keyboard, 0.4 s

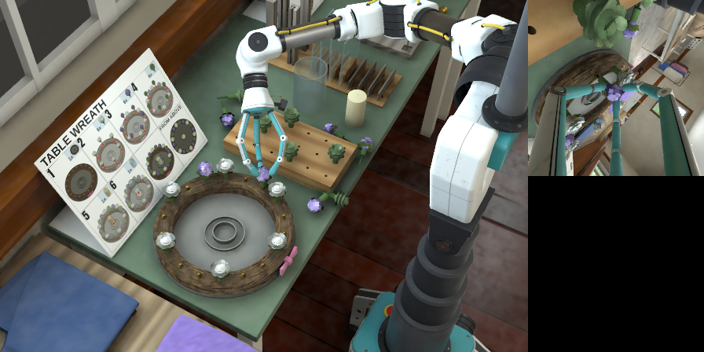R -10 1345 1073, 8 52 -85, 13 -85 -51, 33, tips 0 -28 198, 18 10 199, -17 10 198. Base. Camera 2229, 0 78 62, 100 1 0

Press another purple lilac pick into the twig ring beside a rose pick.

> a1 f10 x14 index 1 -1 0 middle -1 -2 0
